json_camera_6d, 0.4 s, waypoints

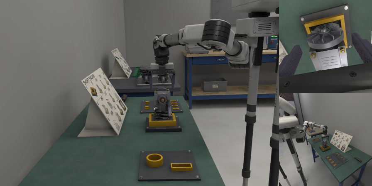R 114 -29 1300, 3 97 23, 100 -1 -6, 96. Base. Camera 1290, -4 -97 -23
{"arm": {"position": [0.114, -0.029, 1.300], "rotation": [0.057, -0.233, 0.971, 0.998, -0.015, -0.062], "gripper": 0.096}, "base": [0.000, 0.000, 0.000]}

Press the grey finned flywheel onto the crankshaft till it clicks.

{"arm": {"position": [0.112, -0.072, 1.290], "rotation": [0.057, -0.233, 0.971, 0.998, -0.016, -0.063], "gripper": 0.096}, "base": [0.000, 0.000, 0.000]}
